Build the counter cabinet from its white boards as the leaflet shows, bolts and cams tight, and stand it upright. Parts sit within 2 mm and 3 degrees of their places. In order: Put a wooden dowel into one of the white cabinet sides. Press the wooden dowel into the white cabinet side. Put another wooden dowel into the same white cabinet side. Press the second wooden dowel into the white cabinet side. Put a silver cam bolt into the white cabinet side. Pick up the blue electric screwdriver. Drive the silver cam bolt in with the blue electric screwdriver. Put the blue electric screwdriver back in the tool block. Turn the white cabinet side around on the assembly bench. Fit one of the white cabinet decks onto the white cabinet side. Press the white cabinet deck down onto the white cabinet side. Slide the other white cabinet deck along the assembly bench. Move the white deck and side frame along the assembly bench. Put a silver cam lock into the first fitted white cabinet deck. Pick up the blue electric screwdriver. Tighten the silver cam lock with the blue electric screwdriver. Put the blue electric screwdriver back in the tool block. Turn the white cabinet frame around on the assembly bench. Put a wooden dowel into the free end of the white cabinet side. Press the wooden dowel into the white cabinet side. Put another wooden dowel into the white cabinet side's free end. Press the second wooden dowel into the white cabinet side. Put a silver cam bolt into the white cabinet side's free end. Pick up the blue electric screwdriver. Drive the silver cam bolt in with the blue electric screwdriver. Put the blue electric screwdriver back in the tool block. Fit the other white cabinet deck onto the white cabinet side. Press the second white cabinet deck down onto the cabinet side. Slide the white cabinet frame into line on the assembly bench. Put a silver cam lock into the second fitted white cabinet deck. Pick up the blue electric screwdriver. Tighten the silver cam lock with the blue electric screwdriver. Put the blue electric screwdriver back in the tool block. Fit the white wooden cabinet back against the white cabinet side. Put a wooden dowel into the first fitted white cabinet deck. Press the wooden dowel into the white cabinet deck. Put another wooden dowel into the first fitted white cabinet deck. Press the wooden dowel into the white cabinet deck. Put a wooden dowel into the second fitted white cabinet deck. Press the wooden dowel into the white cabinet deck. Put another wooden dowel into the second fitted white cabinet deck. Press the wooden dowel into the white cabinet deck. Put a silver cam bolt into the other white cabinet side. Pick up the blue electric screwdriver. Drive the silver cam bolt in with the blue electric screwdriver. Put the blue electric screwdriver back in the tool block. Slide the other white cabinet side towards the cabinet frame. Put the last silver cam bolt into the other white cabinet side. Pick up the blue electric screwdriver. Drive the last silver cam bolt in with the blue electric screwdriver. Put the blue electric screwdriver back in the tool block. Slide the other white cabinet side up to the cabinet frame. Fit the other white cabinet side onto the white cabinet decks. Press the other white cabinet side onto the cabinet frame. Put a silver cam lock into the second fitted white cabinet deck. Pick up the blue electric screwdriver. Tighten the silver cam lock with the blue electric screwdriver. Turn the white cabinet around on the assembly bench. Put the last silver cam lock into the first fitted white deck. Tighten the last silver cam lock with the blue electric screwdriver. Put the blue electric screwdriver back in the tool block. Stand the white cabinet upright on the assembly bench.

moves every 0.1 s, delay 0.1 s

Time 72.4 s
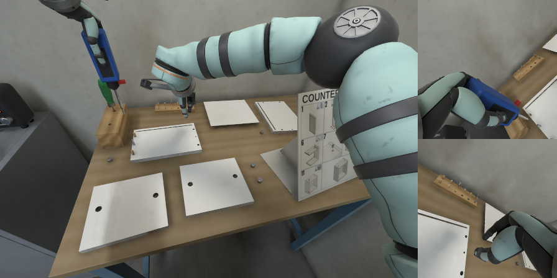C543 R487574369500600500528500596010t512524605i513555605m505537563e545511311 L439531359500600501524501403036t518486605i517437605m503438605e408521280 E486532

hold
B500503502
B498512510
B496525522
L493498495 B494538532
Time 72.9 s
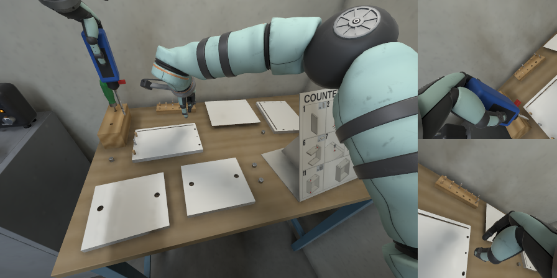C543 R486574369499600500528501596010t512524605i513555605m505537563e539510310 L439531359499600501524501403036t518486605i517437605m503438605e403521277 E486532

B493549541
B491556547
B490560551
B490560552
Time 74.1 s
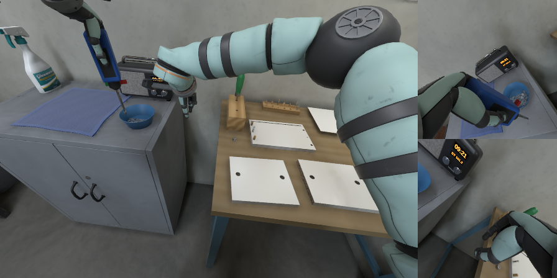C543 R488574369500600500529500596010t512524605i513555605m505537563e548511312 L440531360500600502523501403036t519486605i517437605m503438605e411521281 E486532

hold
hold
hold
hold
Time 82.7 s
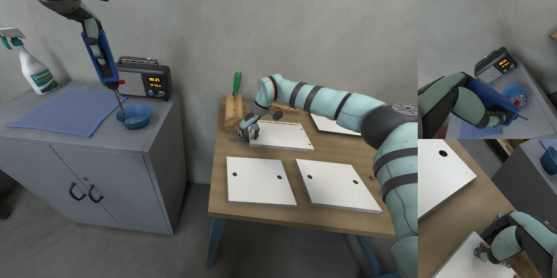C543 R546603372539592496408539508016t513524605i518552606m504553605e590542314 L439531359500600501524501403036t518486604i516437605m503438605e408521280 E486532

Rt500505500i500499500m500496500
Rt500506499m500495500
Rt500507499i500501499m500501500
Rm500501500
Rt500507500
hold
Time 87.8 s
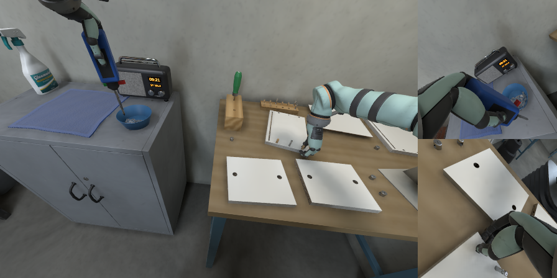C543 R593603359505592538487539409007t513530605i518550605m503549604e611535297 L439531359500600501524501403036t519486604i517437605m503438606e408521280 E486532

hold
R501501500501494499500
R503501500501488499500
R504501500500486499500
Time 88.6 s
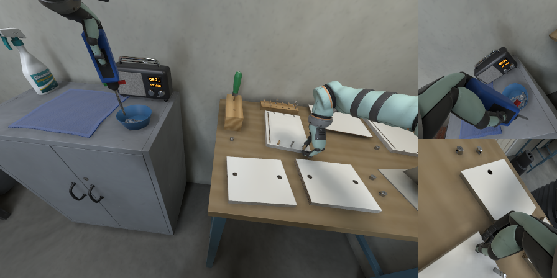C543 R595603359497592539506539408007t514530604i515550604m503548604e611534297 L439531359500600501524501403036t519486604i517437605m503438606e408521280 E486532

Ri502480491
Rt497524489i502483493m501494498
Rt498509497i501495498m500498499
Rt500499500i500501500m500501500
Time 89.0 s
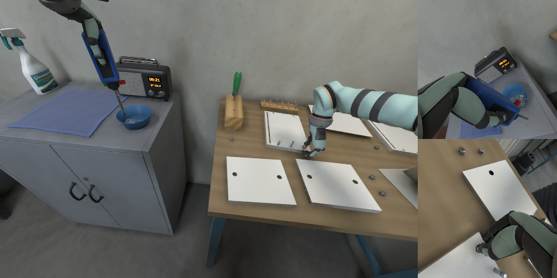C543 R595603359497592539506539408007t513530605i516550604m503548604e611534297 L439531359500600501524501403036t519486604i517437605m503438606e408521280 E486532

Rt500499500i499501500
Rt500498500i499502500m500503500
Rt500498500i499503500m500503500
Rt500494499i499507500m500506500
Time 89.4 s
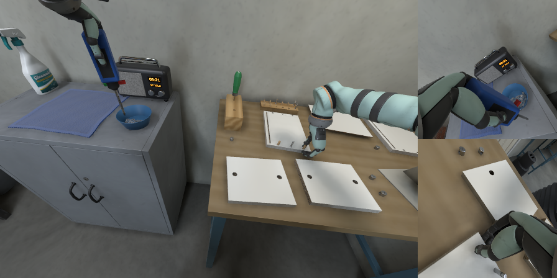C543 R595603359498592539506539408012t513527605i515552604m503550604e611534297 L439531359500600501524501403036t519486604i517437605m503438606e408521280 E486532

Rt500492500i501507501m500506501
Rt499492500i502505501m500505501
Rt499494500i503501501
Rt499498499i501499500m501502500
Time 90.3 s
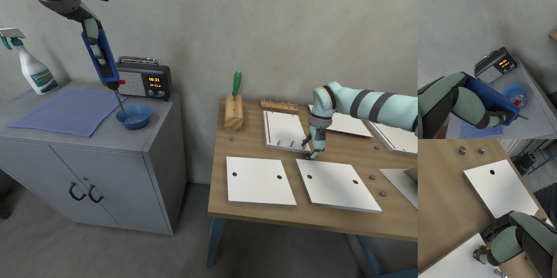C543 R595603359498592539506539408024t513521604i518557605m504558605e611534296 L439531359500600501524501403036t519486604i517437605m503438606e407521280 E486532

R499490498
R499482498
R500476498500501500500
R499473498500506501500
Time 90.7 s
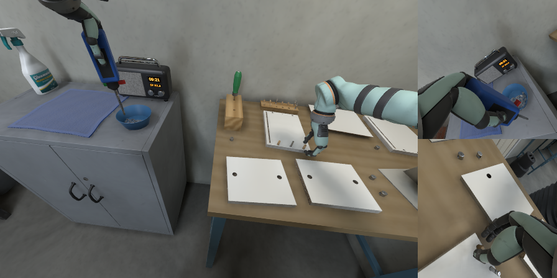C543 R595597359498592539506539408024t513521604i518557605m504558605e612532295 L439531359500600501524501403036t519486604i517437605m503438606e407521280 E486532

R498474498499512502500
R497473498499519504500
R495471499499525505500 Lt501480496i499514497m501507498
R494469498499527506500
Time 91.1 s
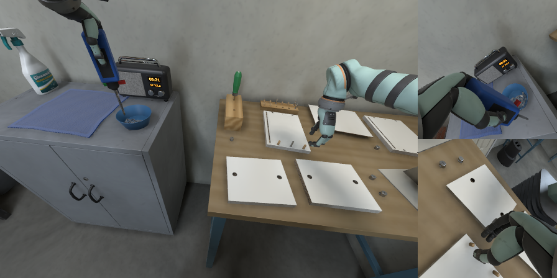C543 R594585359503593538479538410024t513521604i518557605m504558605e612529294 L439531359500600501524501403036t519486604i517437605m503438606e407521280 E486532

R494467498499528506500
R493465498498528506500
R492465498498528506500
R492464498499528505500
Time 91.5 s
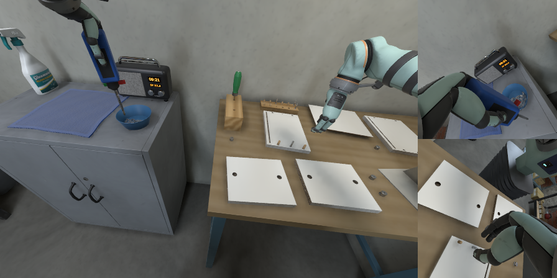C543 R591571359510594533440532427024t513521604i518557605m504558605e612527292 L439531359500600501524501403036t519486604i516437605m504438606e407521280 E486532

R493464498499528505500
R493463498499528506500e499491497
R492463498498528506500
R492464497498528506500
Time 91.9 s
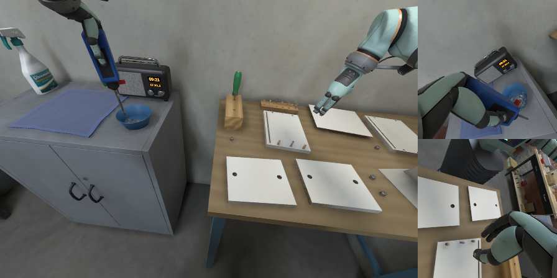C543 R588556358515596525412524458024t513521604i518557605m504558605e613523290 L439531359500600501524501403036t519486604i516437605m504438606e407521280 E486532

R493464497499527506500
R493464498499527505500
R493465498499527505500
R493467498499527506500
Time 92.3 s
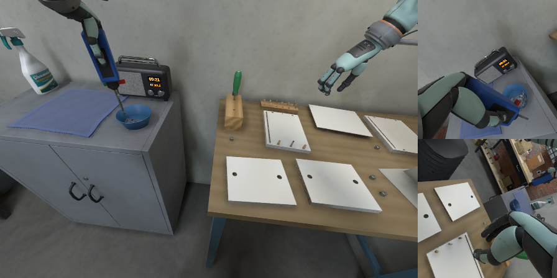C543 R585541358516597517401516497024t513521604i518557605m504558605e614520287 L439531359500600501524501403036t519486604i516437605m504438606e407521280 E486532

R493467498499527506500
R493467498499527505500
R494468498499527505500
R493469497499527506500
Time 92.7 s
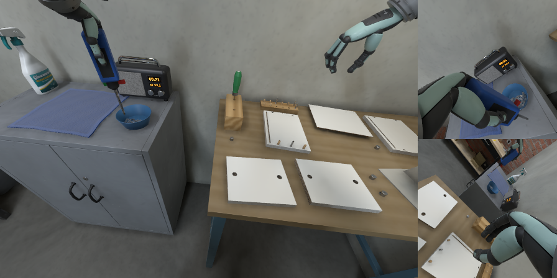C543 R583527357513599509407509537024t513521604i518557605m504558605e613518286 L439531359500600501524501403036t519486604i516437605m504438606e407521280 E486532

R493470497499528506500 Lt499480496i501514497
R494472498498528506500
R495475498498528506500
R495480498499528505500
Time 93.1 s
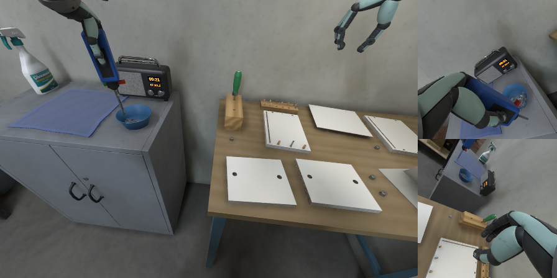C543 R580516357506600502431503572024t513521604i518557605m504558605e612515285 L439531359500600501524501403036t518486604i517437605m504438606e408521280 E486532

R495485497499527505500
R497492497499522504500
R498498498500516503500
R499500499500508502500
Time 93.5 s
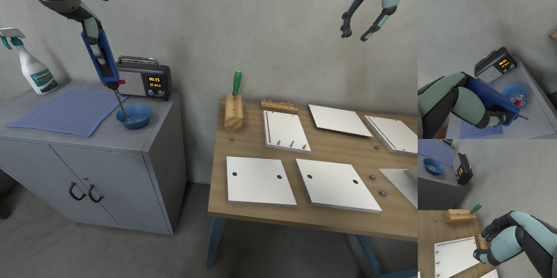C543 R579512357500600500458500591024t513521604i518557605m504558605e613514284 L439531359500600501524501403036t518486604i517437605m504438606e408521280 E486532

hold
R499498498500500500500
hold
hold
B500494496
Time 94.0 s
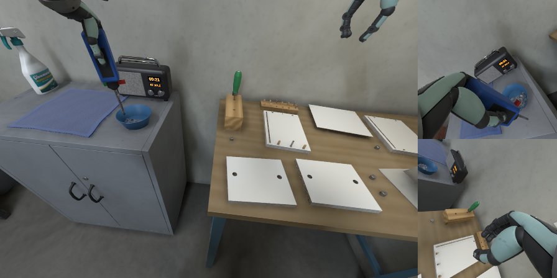C543 R579512357500600500460500592024t513521604i518557605m504558605e613514284 L439531359500600501524501403036t518486604i517437605m504438606e408521280 E486532

B501483489
R504500499 B501472482
B501461475
B501451468
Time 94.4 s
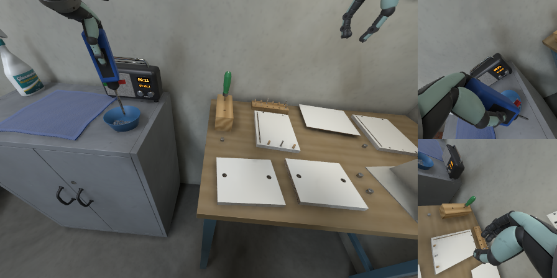C543 R580512357500600500460500592024t513521604i518557605m504558605e615515284 L439531359501600501524501403036t518486604i517437605m504438606e410521280 E486532

B501444463
B501439460
Lt501480495m500507497 B501436458
B501435457
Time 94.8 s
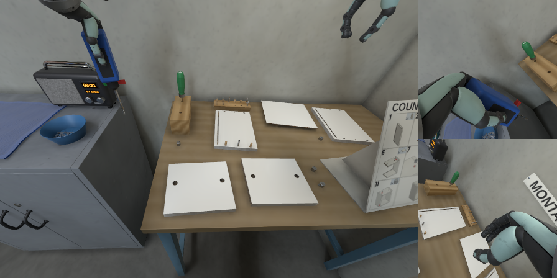C543 R579513356500600500460500592024t513521604i518557605m504558605e613514284 L439531359500600501524501403036t518486604i517437605m504438606e408521279 E486532

B500437458
B500441461
B501446465
B501454470
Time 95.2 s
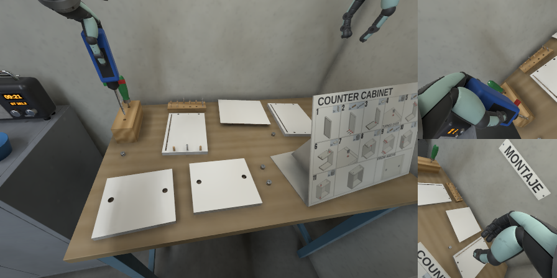C543 R579513356499600500460500592024t513521604i518557605m504558605e612514283 L438531359500600501524501403036t519486604i517437605m504438605e406521279 E486532

B501464476
B501476484
B501487491
hold
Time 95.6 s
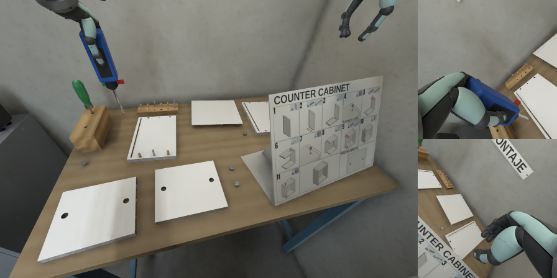C543 R578513356499600500460500592024t513521604i518557605m504558605e611514284 L438531359500600501524501403036t519486604i517437605m504438605e405521279 E486532

hold
hold
hold
hold
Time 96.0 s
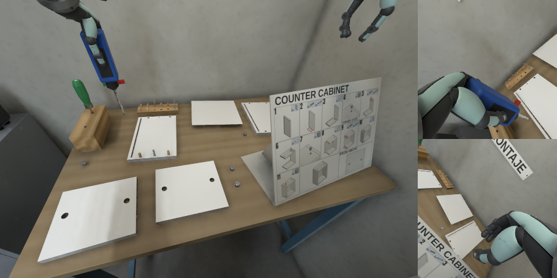C543 R579512357500600500460500592024t513521604i518557605m504558605e614514284 L439531359500600501524501403036t519486604i517437605m504438605e408521280 E486532

hold
hold
hold
hold
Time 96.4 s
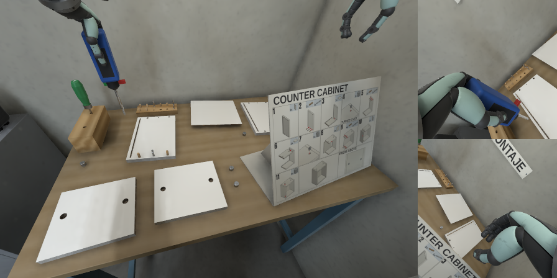C543 R579513357500600500460500592024t513521604i518557605m504558605e613514284 L439531359500600501524501403036t519486604i517437605m504438605e407521280 E486532

hold
L491495500
L480494501
L465499503
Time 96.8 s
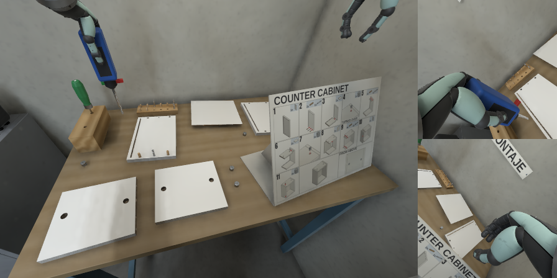C543 R579513357500600500460500592024t513521604i518557605m504558605e613514284 L435530360500600501523501403036t519486604i517437605m504438605e406521279 E486532

L453506505500501500500
L449511506
L449514506
L452517505
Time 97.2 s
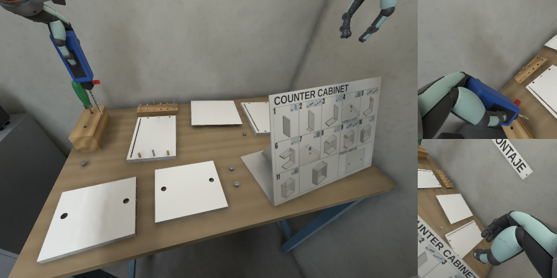C543 R579512357500600500460500592024t513521604i518557605m504558605e613514284 L414535363500600501523501403036t519486604i517437605m504438605e401526277 E486532

L456519504501501500500
L467519503
L478518501
L490510499
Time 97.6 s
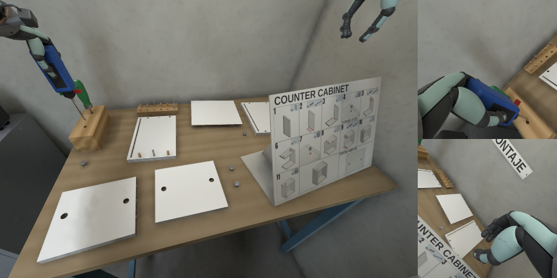C543 R579512357500600500460500592024t513521604i518557605m504558605e613514284 L399545366500600501522501402036t519486604i517437605m504438605e396532275 E486532

hold
L501497498
hold
hold
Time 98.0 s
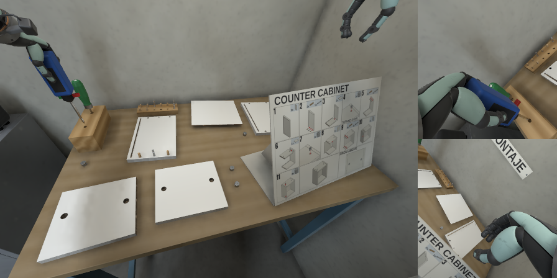C543 R579512357500600500460500592024t513521604i518557605m504558605e613514284 L398546366500600502522502402036t519486604i517437605m504438605e395533275 E486532

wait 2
L500496498
hold
L500497498
hold
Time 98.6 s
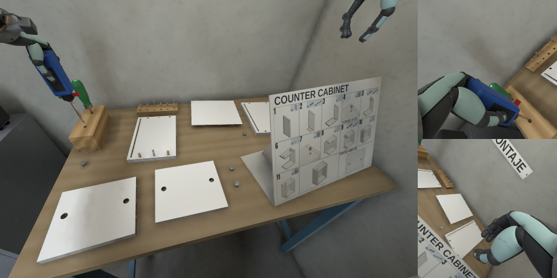C543 R579513357500600500460500592024t513521604i518557605m504558605e613514284 L398546366500600502522501402036t519486604i517437605m504438605e396533275 E486532

hold
L499502496
L498506495
L498505496
L500503498
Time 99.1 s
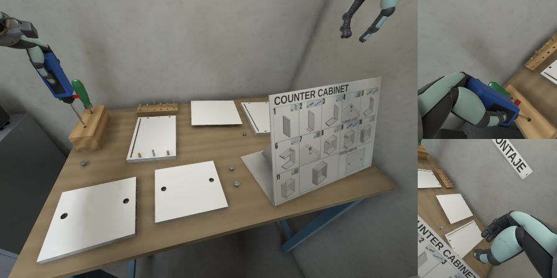C543 R579513357500600500460500592024t513521604i518557605m504558605e613514284 L397548365500600502522502402036t519486604i517437605m504438605e394534274 E486532

L501502498
L501502498
L500501498
L500501498
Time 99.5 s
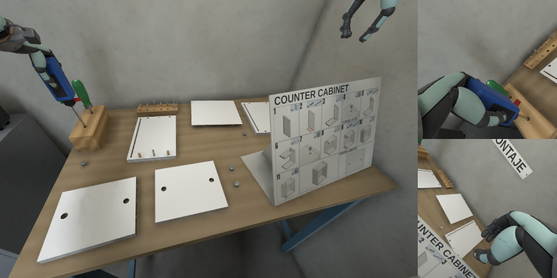C543 R579513357500600500460500592024t513521604i518557605m504558605e613514284 L398550365500600502522502402036t519486604i517437605m504438605e393535274 E486532

hold
hold
hold
L500506498t499480496
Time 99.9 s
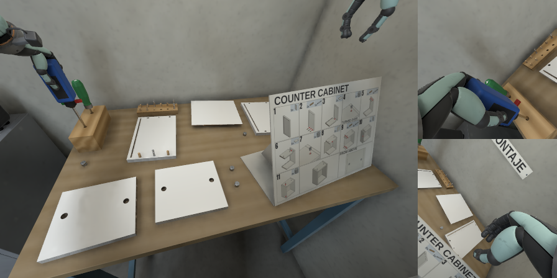C543 R579512357500600500460500592024t513521604i518557605m504558605e613514284 L398551365500600502522501402036t519486604i517437605m504438605e393536274 E486532

L500516498
L499520498
L499519498
L500519498
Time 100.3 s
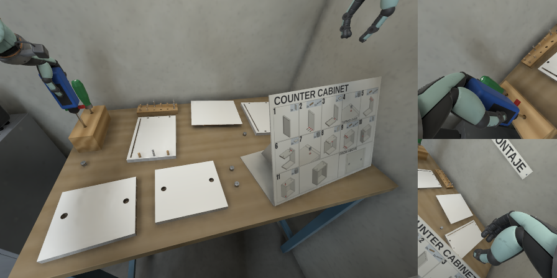C543 R579513357500600500460500592024t513521604i518557605m504558605e613514284 L397558365500600502522502402036t519486604i517437605m504438605e391540272 E486532

L500518498
L500510498
hold
hold
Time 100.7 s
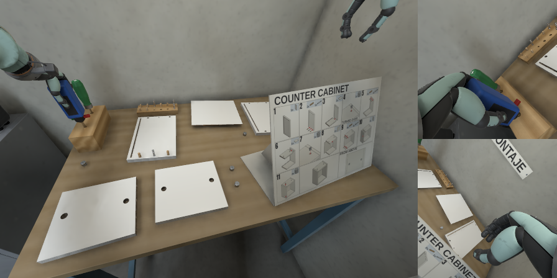C543 R579512357500600500460500592024t513521604i518557605m504558605e613514284 L397565365500600502522502402036t519486604i517437605m504438605e390543271 E486532

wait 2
L500498498t500490499i500507499m500503499
Lt500501500i500501500m500501500
Li500499500m500499500
Lt500501500i500499500m500498500
Lt500502500i500498500m500498500
Lt500502500i500498500m500497500
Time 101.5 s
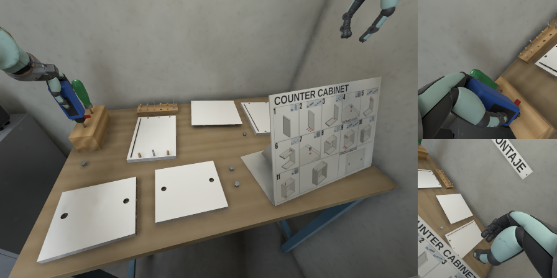C543 R579512357500600500460500592024t513521604i518557605m504558605e613514284 L397565365500600502522502402041t519489604i517434606m503436605e390543272 E486532

Lt498508500i500491500m500491500
L500499498t496509500i501489500m500488500
Lt495508500
Lt496504500
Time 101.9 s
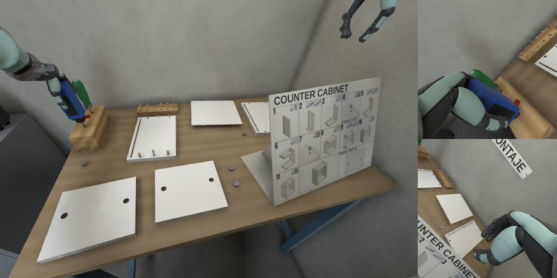C543 R579513357500600500460500592024t513521604i518557605m504558605e613514284 L397565365500600502522502402059t516497605i517424606m503425606e390544272 E486532

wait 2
Lt499500500
hold
L500491498
L500479499
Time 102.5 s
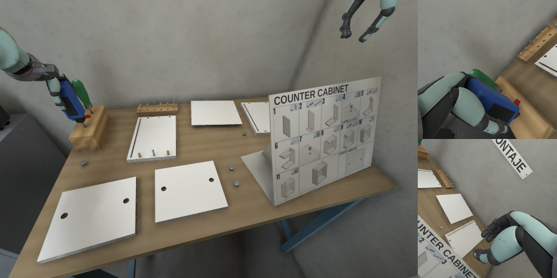C543 R579513357500600500460500592024t513521604i518557605m504558605e613514284 L397564365500600502522501402063t513498605i518423606m503424605e390543272 E486532

L500471499
L500469498
L500469498
L500469498
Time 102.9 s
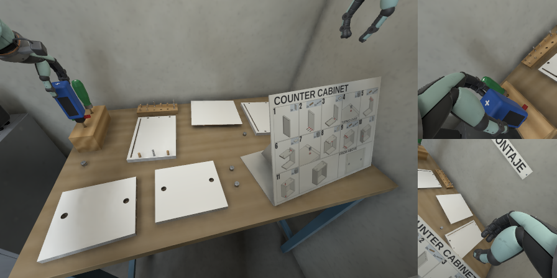C543 R579513357500600500460500592024t513521604i518557605m504558605e613514284 L397551365500600501522501402063t513498605i518423606m503424605e393536274 E486532

L500476498
L500488498
hold
hold
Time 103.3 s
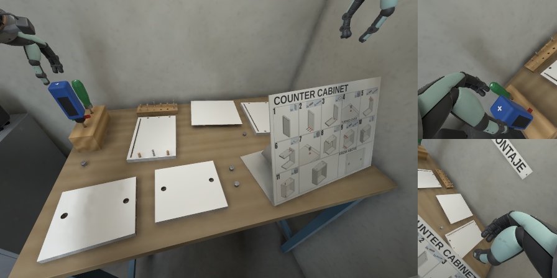C543 R579513357500600500460500592024t513521604i518557605m504558605e613514284 L397545365500600501522501402063t513498605i518423606m503424605e395533275 E486532

hold
hold
B499503500
B497510500
B495521500
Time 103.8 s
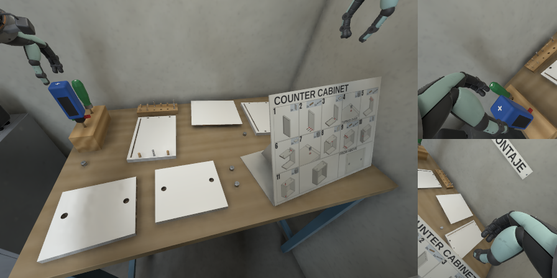C543 R579513357499600500460500592024t513521604i518557605m504558605e612514283 L397545365500600501522501402063t513498605i518423606m503424605e393533274 E486532

B492533500
B489543500
B487551500
B486557500
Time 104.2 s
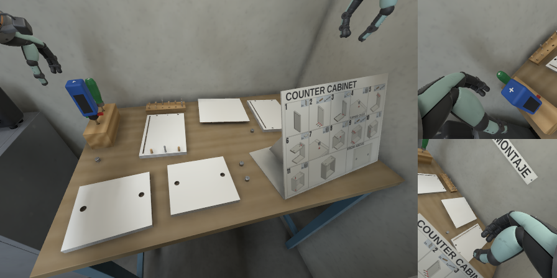C543 R578512356500600500460500592024t513521604i518557605m504558605e609514282 L396545365500600501522501402063t513498605i518423606m503424605e391533272 E486532

B485561501
B484562501
B485562500
B486559500
